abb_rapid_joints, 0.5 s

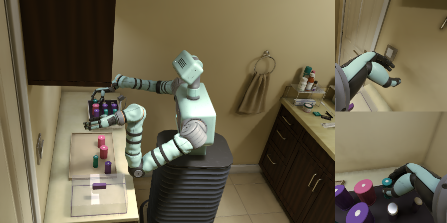R joints 20 59 -3 108 72 -58 81, 558 -325 949, 31 64 -70, 91 -42 2, 19, tips 12 22 105, 18 54 106, 3 53 106. L joints 56 14 10 132 32 -130 128, 541 266 1212, 89 -30 -33, -35 -93 -11, 31, tips 13 -17 104, 18 -61 105, 4 -61 105. Torso joints 227. Base. Camera 432 1388 2013, -16 -83 -53, -99 10 14
T_ROB_R: MoveAbsJ [20.1,59.1,-3.3,107.7,72.3,-58.5,80.9], vmax, fine, tool0;
T_ROB_R: g_MoveTo 19.2;
T_ROB_R: Set_thumb [12.4,21.8,104.6];
T_ROB_R: Set_index [18.0,54.1,105.9];
T_ROB_R: Set_middle [3.0,53.1,105.9];
T_ROB_L: MoveAbsJ [55.6,13.9,9.9,132.1,31.7,-130.1,127.7], vmax, fine, tool0;
T_ROB_L: g_MoveTo 31.3;
T_ROB_L: Set_thumb [12.8,-17.3,104.4];
T_ROB_L: Set_index [17.8,-61.2,105.3];
T_ROB_L: Set_middle [3.5,-61.2,105.1];
Set_torso [227.4];
Set_base [0.0,0.0,0.0];

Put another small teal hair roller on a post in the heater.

T_ROB_R: MoveAbsJ [20.5,59.8,-3.1,108.1,73.0,-59.2,81.6], vmax, fine, tool0;
T_ROB_R: g_MoveTo 22.4;
T_ROB_R: Set_thumb [12.3,19.9,104.6];
T_ROB_R: Set_index [18.1,56.4,105.9];
T_ROB_R: Set_middle [2.9,55.2,105.9];
T_ROB_L: g_MoveTo 31.2;
T_ROB_L: Set_thumb [13.0,-17.1,104.4];
T_ROB_L: Set_index [17.7,-61.3,105.2];
T_ROB_L: Set_middle [3.5,-61.4,105.1];
